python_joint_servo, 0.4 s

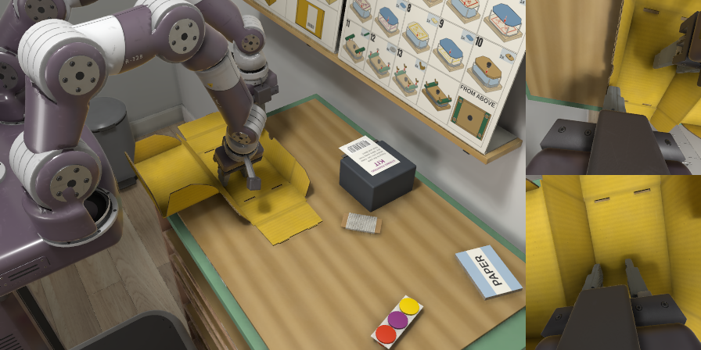R joints -8 23 57 80 60 29 -137, 407 -43 28, 1 43 -90, 100 -1 0, 43. L joints -21 45 16 75 -1 41 -69, 516 16 96, 4 0 -100, -100 2 -4, 0. Torso joints 751. Base. Camera 43 -857 814, 35 66 -67, 85 -52 -6
right.servo_j([-0.144, 0.398, 1.003, 1.393, 1.048, 0.510, -2.389])
right.gripper.move(0.043)
left.servo_j([-0.369, 0.784, 0.288, 1.311, -0.023, 0.723, -1.202])
left.gripper.move(0.000)
torso.move(0.751)
base.move(0.000, 0.000, 0.000)

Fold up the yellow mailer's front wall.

right.servo_j([-0.148, 0.413, 1.017, 1.375, 1.063, 0.499, -2.406])
left.servo_j([-0.369, 0.786, 0.286, 1.308, -0.023, 0.727, -1.201])
torso.move(0.750)
